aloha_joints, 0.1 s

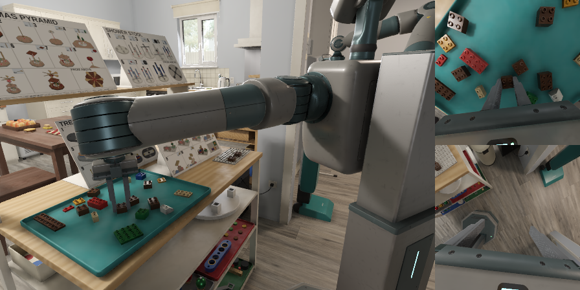R joints -16 130 21 118 125 -73 36, 460 -388 305, 0 0 -100, 0 -100 0, 128. L joints 97 100 -111 106 85 -77 5, 359 661 24, 0 0 -100, -3 -100 0, 31. Torso joints 685. Base. Camera -431 671 458, 87 -40 -30, -42 -91 -1
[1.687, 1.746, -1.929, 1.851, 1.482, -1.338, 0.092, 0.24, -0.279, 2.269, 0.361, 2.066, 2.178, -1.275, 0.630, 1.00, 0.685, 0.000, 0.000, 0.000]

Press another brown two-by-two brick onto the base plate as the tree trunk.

[1.702, 1.753, -1.878, 1.871, 1.495, -1.404, 0.105, 0.00, -0.278, 2.269, 0.361, 2.066, 2.178, -1.275, 0.630, 1.00, 0.685, 0.000, 0.000, 0.000]
